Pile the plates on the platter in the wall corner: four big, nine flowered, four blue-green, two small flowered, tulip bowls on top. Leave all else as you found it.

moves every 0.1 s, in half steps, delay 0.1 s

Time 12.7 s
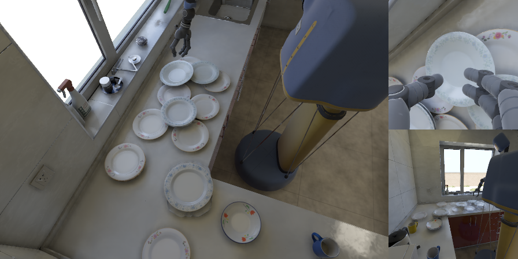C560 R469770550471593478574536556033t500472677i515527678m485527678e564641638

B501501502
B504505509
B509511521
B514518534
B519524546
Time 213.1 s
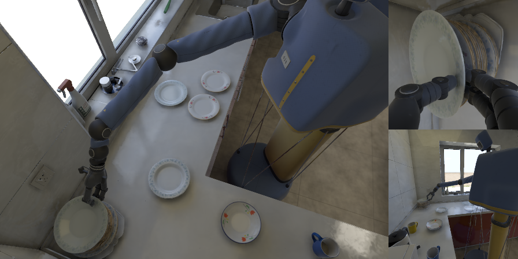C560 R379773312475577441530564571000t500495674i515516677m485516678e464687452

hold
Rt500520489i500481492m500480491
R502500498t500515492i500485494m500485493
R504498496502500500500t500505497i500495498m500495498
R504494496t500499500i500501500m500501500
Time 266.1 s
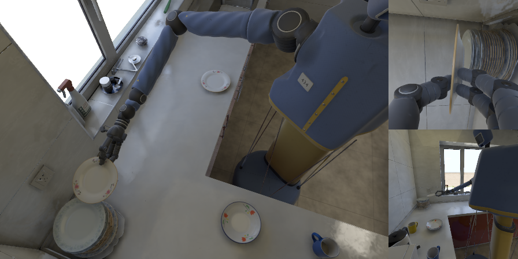C560 R391749347470514406504599513000t500493675i515516676m485515676e473688512

B529483542
Rt500524484m500487496 B524486534
B519490526
B513493518
B506496509
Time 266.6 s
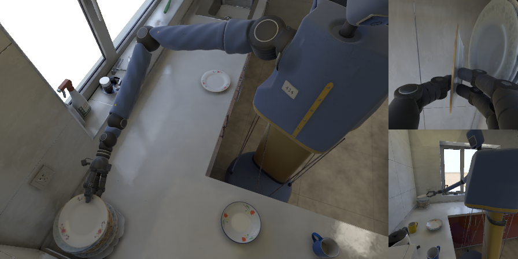C560 R385749309484514402502599514000t500494675i515516676m485516676e443688485

hold
hold
hold
hold
hold
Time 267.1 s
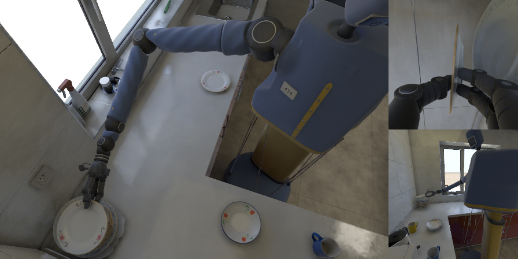C560 R386748305486514402502599514000t500494675i515516676m485516676e440688481

hold
hold
hold
R492494530
R478494556498502500500
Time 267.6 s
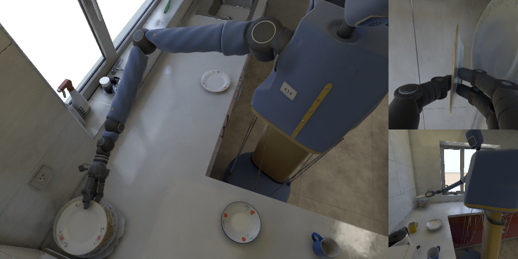C560 R385749305486514402502599514000t500494675i515516676m485516676e440688481

R460494566498506500500
R454494556498508500500
R460494540498508502500
R476494524498506502500
R492494510
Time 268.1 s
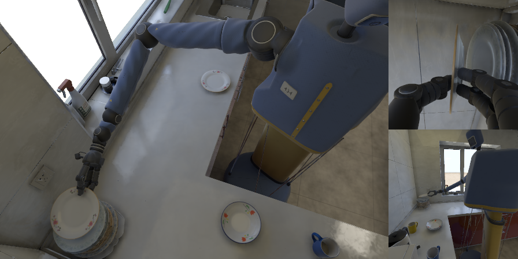C560 R375749319481514403503599514000t500494675i515516676m485516676e442685489

R500494504498502500500
hold
hold
R508510482
R512526464t500525483m500487496
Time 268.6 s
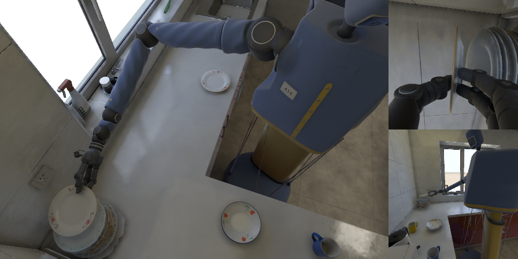C560 R373749321479514403503599513000t500494675i515516676m485516676e443685490

R514540462
R510540474502500500500
R508528486512500498500
R504512496524500496500e488470490
R502500500532500494500
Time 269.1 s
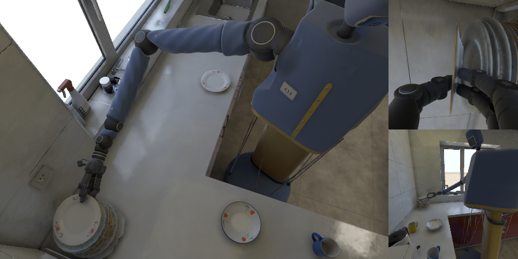C560 R375759313480520404504598520000t500494674i515516676m485516676e440687483

R502498500534500492500
R504498496536500492500
R502496496538500492500
R502494494538500492500
R502494494538500492500
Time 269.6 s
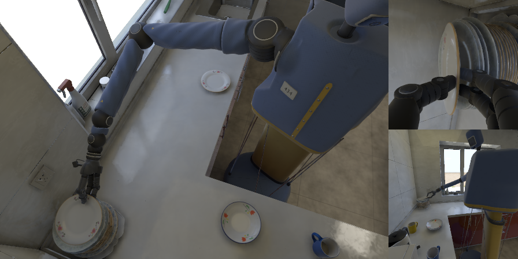C560 R375761313482552416511586550000t500496673i515516676m485516677e436676478

R504496494540500492500t500522486m500485495
R504496494538500492500
R502494494532500494500t500521487i500483493m500484494
R502494496524500496500
hold
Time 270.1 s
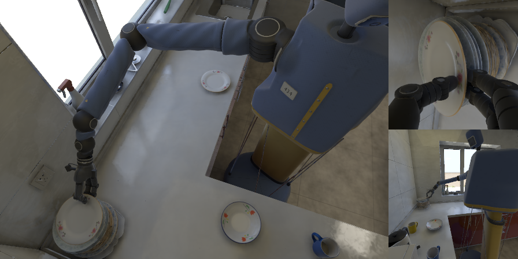C560 R375762312486576436516565574000t500497672i515518677m485517678e431669464

R504496500506500498500
hold
hold
Rt500519488i500481492m500483493
hold
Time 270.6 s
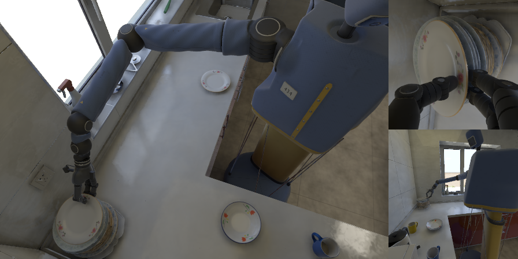C560 R375762312487578439517562577000t500497672i515518677m485517678e431668463

R504496496502500500500
R502498496
hold
R504496498
hold
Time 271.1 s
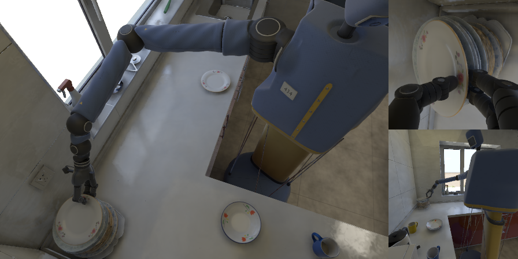C560 R375762312487579440517562577000t500497672i515518677m485517678e431668462

hold
R504494494516500498500t500510495i500490497m500491497
R504494488532500494500t500499500i500499500m500499500
R504492484538500492500t500498500i500501500m500501500
R502494488540500492500t500497500i500502499m500502499
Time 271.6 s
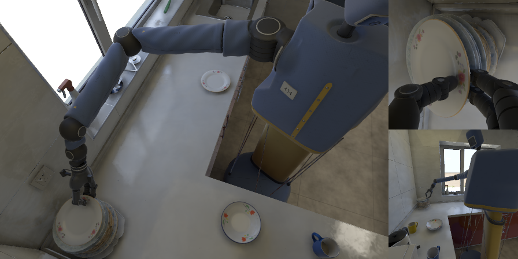C560 R375762310490588454518547586002t500496672i515521679m485520679e428664448

R500496490542500492500t500496500i500502499m500503499e494458362
R502496490542500492500t500485502i500506499m500506499
R504498500540500492500t500473503i500516499m500516499
R508502512538500492500t500463503i500524499m500524499e512470370
R508500524530502496500t500477503i500524499m500523499e510466408
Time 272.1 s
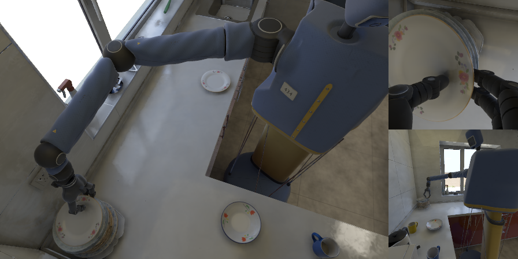C560 R375763310497599483520517596033t500476675i515532678m485531678e428656422

R508494526t500490501i500519499
R506478524498500502500i500504500m500501500e498470514
R506466516486500502500i500492501m500492501e494472550
R504464508484500504500i500488501m500491501
R506480504490500502500i500490501m500493501
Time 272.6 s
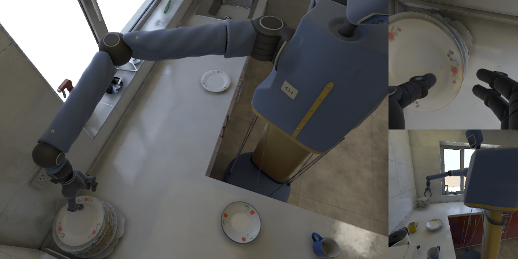C560 R376759315496599485521515597061t500459676i515544678m485542678e428647423

R504480496m500497500
hold
hold
hold
hold
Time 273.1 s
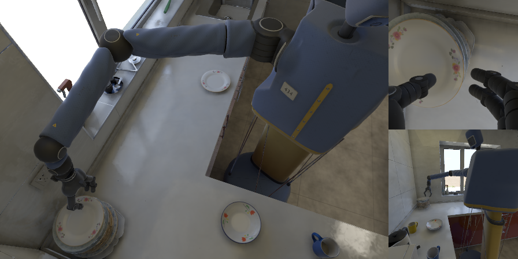C560 R376757315496599483521517596057t500460676i515539678m485539678e427646425

hold
R502496502
hold
R504498502
hold
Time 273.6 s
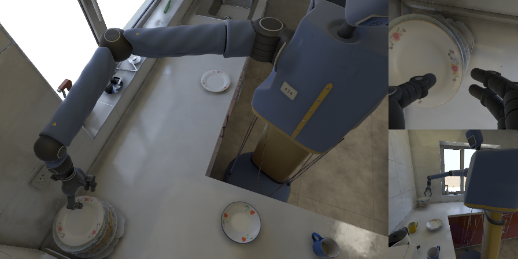C560 R376757315497599483521517596057t500460676i515539678m485539678e427646425

hold
hold
R510486526492494502500t500508500i500492500m500492500
R516478552484490504500t500511500i500488500m500488500
R518488578478486504500t500511500i500488500m500488500e502504636
R524504584474484502500t500511500i500488500m500488500e512514642
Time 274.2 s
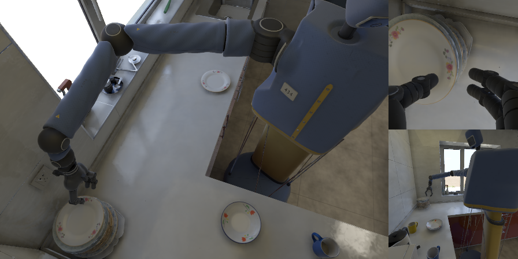C560 R378755322495597476516525596041t500468676i515531678m485531678e428646445

R526526588472482502500t500503500i500498500m500498500e521532646
R528554590472482500500t500511497i500492498m500492498
R526570584472482500500t500504500i500497500m500497500
R528590578474484500500t500509498i500492498m500492498
R526596568476486500500t500498502i500500501m500500501
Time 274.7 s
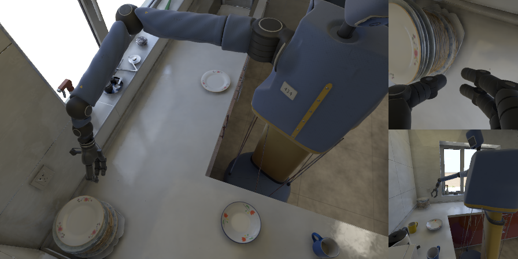C560 R383765342499589455501545589020t500479675i515521677m485521677e433654475

R522600562480486498500t500504499i500496499m500496499
R518590550482488498500t500497501i500502501m500502501
R514566534488494500500t500498501e510526518
R510540520492496500500e504512504
R506514508e502508500
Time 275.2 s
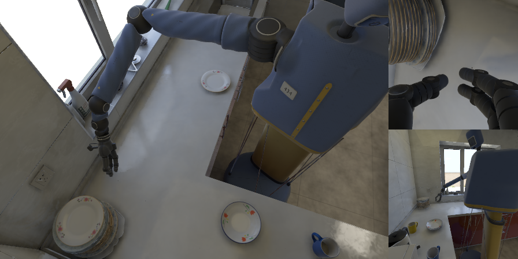C560 R389790357505580441492559580019t500479676i515520678m485520678e439665489

R504502504
hold
hold
hold
hold
R502496496
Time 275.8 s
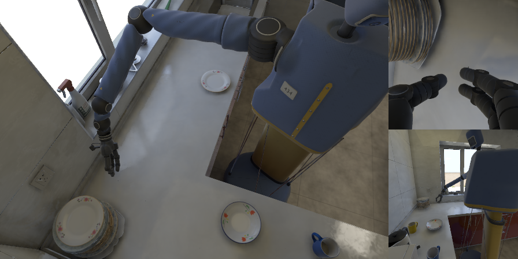C560 R389791358506580440492560579020t500478677i515520678m485520678e439665489

hold
hold
hold
B499501499
B494503492
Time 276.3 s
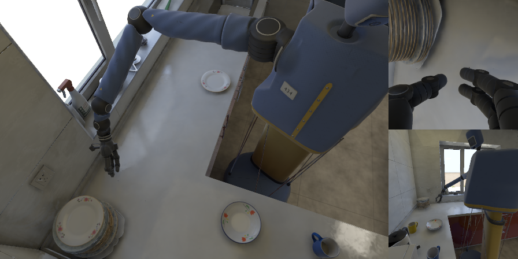C560 R389791358506580440492560579020t500478677i515520678m485520678e439665489

R504496500 B487507483
B480511473
B473515464
B467519455
B461523447
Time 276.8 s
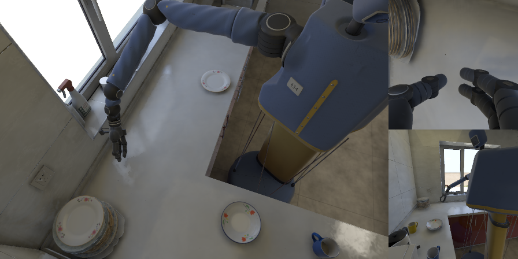C560 R398791388499580440501560580020t500478677i515520678m485520678e463665513

B456527439
B452529434
B448532429
B445534424
B443535421
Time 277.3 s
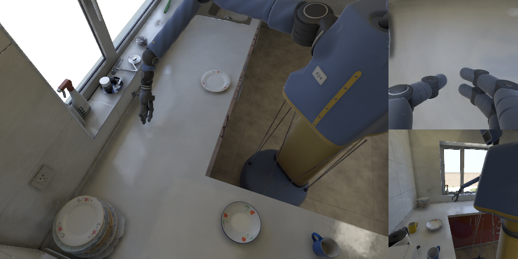C560 R432791450484580442522560577020t500478677i515520678m485520678e526665555

B442536419
B442537418
B443536420
B443535422
B446533425
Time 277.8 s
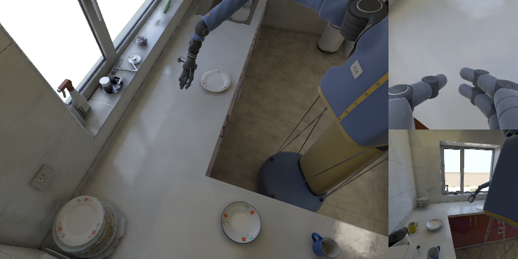C560 R484791505469580448541560568020t500478677i515520678m485520678e594665578

B449532429
B452529434
B457526441
B463522449
B469518457
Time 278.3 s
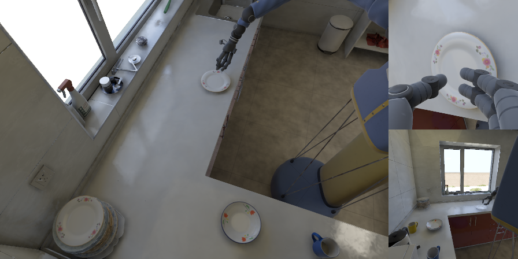C560 R547791543456580458558561555020t500478677i515520678m485520678e681665584

B475514466
B481511475
B489507485
hold
hold
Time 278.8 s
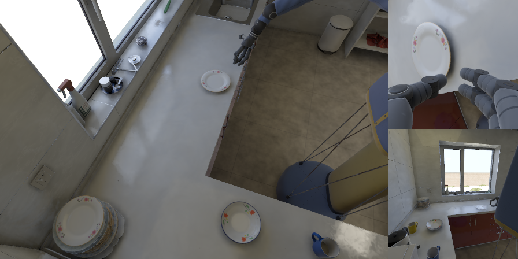C560 R568791551453580462562561550020t500478677i515520678m485520678e705665581

hold
hold
hold
R496508498
R484528500
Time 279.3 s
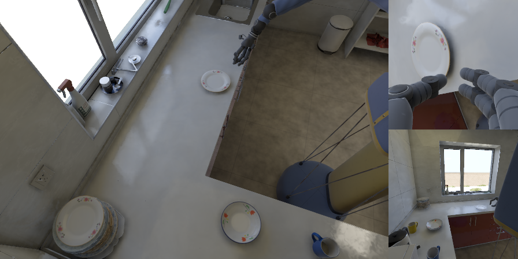C560 R567792551453580462562560550020t500478677i515520678m485520678e705665581

R478548500
R478556498
R484546496502502500500
R488528490
R460520464
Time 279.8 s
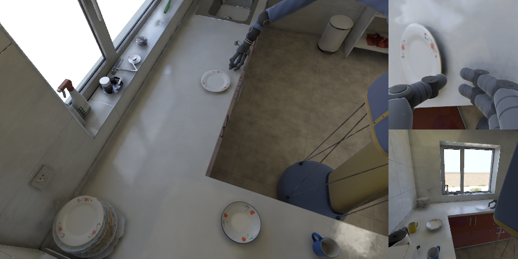C560 R561805551453580462563560550020t500478677i515520678m485520678e695672578

R424518436
R400510416
R398502416e400522458
R416496430e418516462
R442496448e442514470
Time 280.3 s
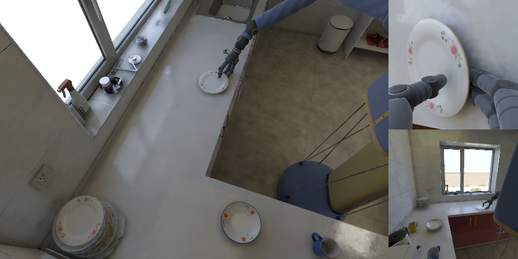C560 R538808532453580463563560550020t500478677i515520678m485520678e673677569

R472496472
R488496486m500500501
R498496496
hold
hold
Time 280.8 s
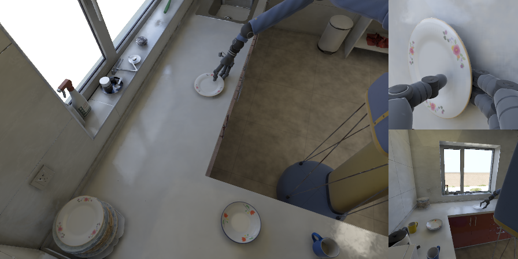C560 R534808529453580463563560550020t500478677i515521678m485520678e669678567

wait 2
Ri500500501
Rt500505500
R502494498i500501500
R502492498t500505500i500501500m500499500
R504494500t500505500
R506496502t500505500
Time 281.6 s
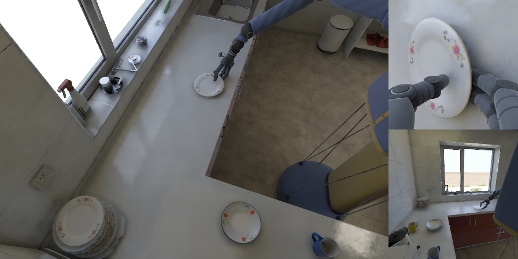C560 R534808528453580463563560550016t500483677i515522679m485521679e669678568

R506496502t500505500m500499499
R506494502498500504500t500505500
R506490502488500514500t500503500i500499500m500498500
R508486502480500526500t500506497i500493498m500493498
R510482504474500534500t500514492i500486495m500485495
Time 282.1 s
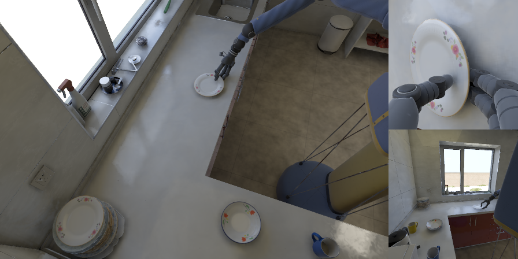C560 R535807529449577460560564548009t500490677i515522679m485521679e673679569

R510476506470500538500t500522487i500479491m500479491
R510476506468500540500t500520488i500482492m500481492
R512474506468500540500t500521488i500483493m500482492
R512472506468500540500
R514464508470500538500i500484494m500483493
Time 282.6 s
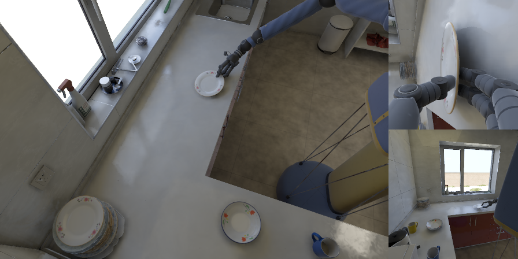C560 R536800531428540443532592525000t500494674i515515676m485514676e689696571

R516442508476500532500
R512416508484502524500
R500396510490508516500
R488384508494512510500
R476378508496514506500e520460518
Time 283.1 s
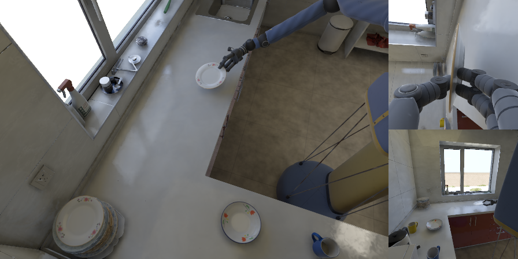C560 R538784534421516441513599510000t500493675i515515676m485514676e698699572

R470380508498516502500e516454518
R468382508498518502500e516458516
R472390506498518502500
R478410504498512502500t500523486i500485495m500484494
R486438504500508502500
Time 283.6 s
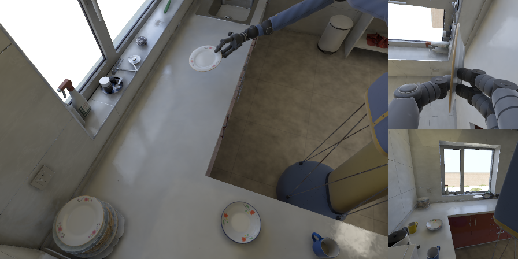C560 R530753537413515453513599507000t500493675i515515676m485514676e704685578

R494470500
hold
R502496496498500504500
hold
hold
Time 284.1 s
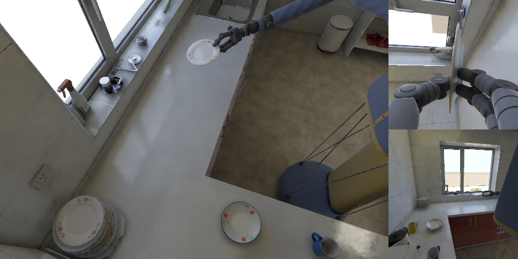C560 R528746537411514457512599506000t500493675i515515676m485514676e705683578

hold
hold
R504494498
R506494500
hold
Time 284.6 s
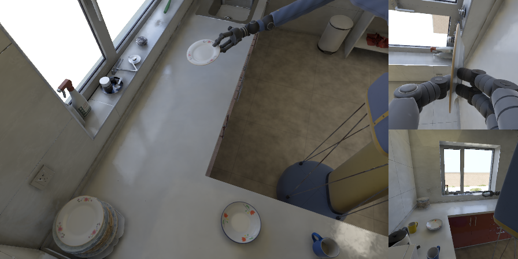C560 R528746538411514457512599506000t500493675i515515676m485514676e706683579

Rt500524485
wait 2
B501499501
B505497506
B511494514
B516491523
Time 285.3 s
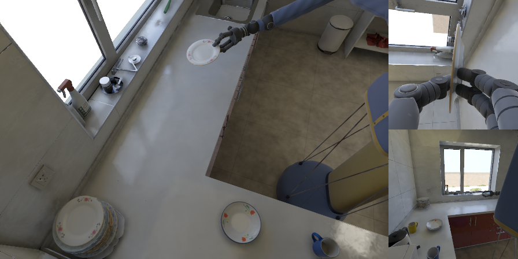C560 R526745536412514455512599506000t500493675i515515676m485514676e700683580

B522488530
B528486537
B533483544
B537481550
B542479556
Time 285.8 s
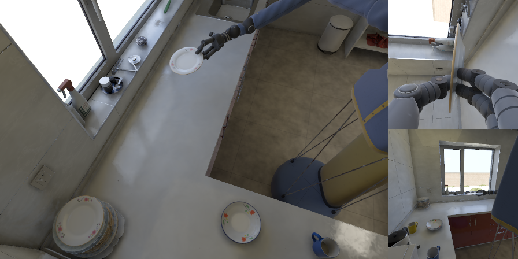C560 R497746519417514445511599508000t500493675i515515676m485514676e668683583

B546477561
B548476565
B551475569
B553474571
B555474572
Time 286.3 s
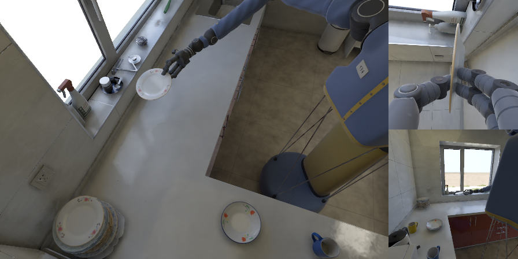C560 R449746477432514428509599510000t500493675i515515676m485514676e600683578

B556474573
B555473573
B554474572
Rt500525484i500486495m500485494 B553475571
B551475568
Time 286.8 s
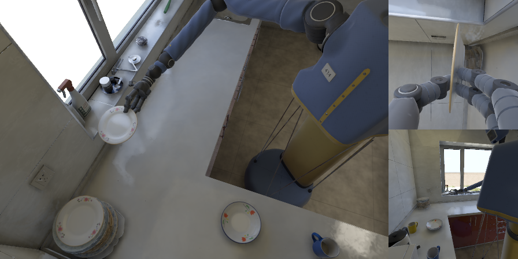C560 R407746413455514412506599512000t500493675i515515676m485514676e525683552

B548476564
B545478560
B542479555
B537481549
B532484543
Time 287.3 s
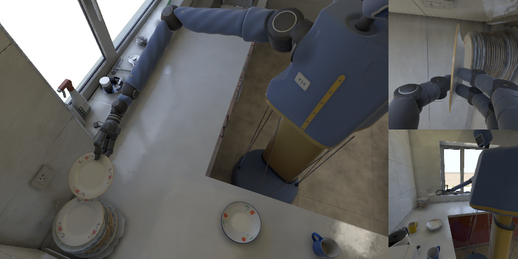C560 R385746351477514404503599513000t500493675i515515676m485514676e468683514

B527486537
B521489529
B516492522
B510494514
hold
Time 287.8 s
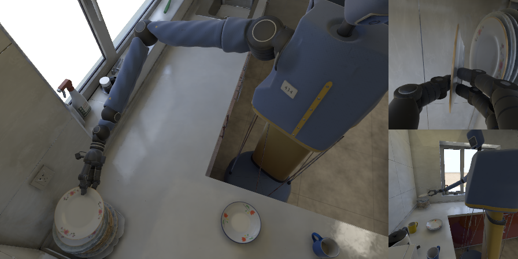C560 R380746315490514401501599514000t500493675i515515676m485514676e439683487

hold
hold
hold
hold
R474502530498504500500
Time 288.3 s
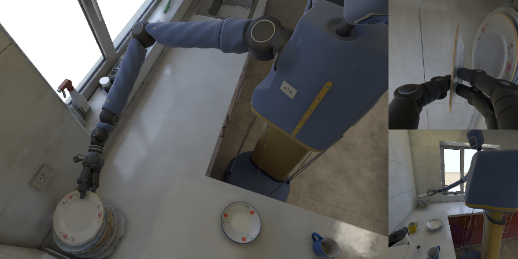C560 R380745314490514401501599514000t500493675i515515676m485514676e439683487

R452504558498508500500
R464500550
R492496516
R504496498
hold
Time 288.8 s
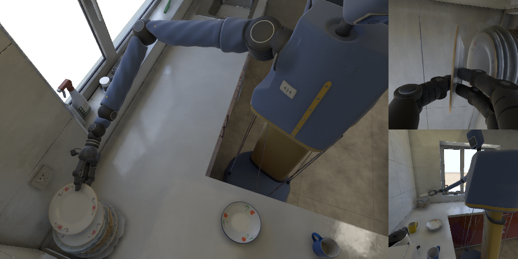C560 R373747322487514402502599513000t500493675i515515676m485515676e440682490

hold
hold
R502494500
R502494498
Rt500526483i500487496m500485495
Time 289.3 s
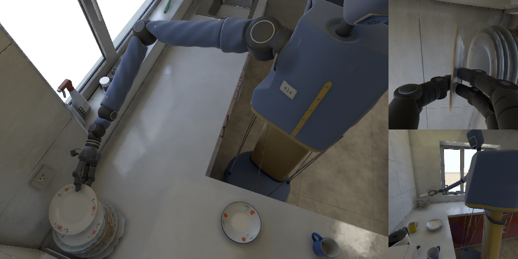C560 R373747322487514402502599514000t500493675i515515676m485514676e440682490

hold
hold
R508502482498504500500
R512512466498508500500
R514526454498512500500
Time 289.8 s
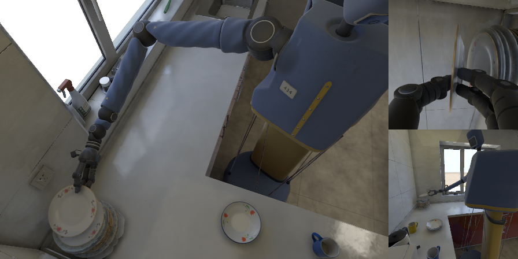C560 R373748319485514402502599513000t500493675i515515677m485515677e440683489

R512534454500512500500
R512534470506508500500
R506526490512504498500
R504514500520500496500
R504504500528500494500
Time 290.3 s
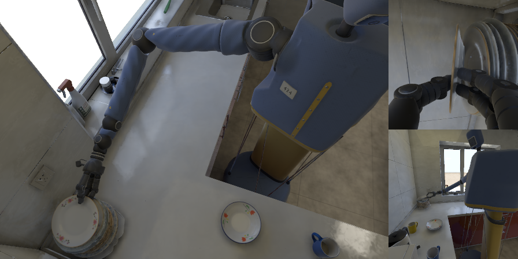C560 R375757312479523405505597523000t500493675i515515677m485515677e438686483

R504500500532500492500
R502500498534500492500e484458480
R502500498534500492500
R502500496536500492500
R502498496536500492500
